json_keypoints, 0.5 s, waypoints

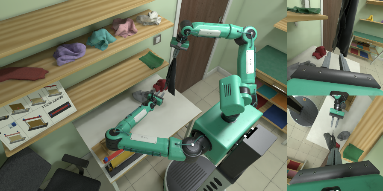R 566 -105 610, 13 14 -98, 73 65 20, 2. L 559 -3 301, 31 -91 -27, -95 -32 -2, 27. Base. Camera -85 673 1405, 50 -39 -77, -62 -78 -1
{"right": {"points": [549.6, -122.0, 727.5, 557.6, -111.8, 607.7, 573.6, -97.5, 612.0]}, "left": {"points": [521.3, 106.7, 332.9, 536.4, -10.3, 300.4, 581.2, 4.8, 301.3]}, "base": [0.0, 0.0, 0.000]}

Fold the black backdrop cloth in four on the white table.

{"right": {"points": [549.7, -121.8, 727.7, 558.5, -111.1, 608.1, 573.5, -97.9, 612.1]}, "left": {"points": [533.2, 67.7, 321.9, 549.7, -48.7, 289.1, 591.8, -34.5, 289.9]}}
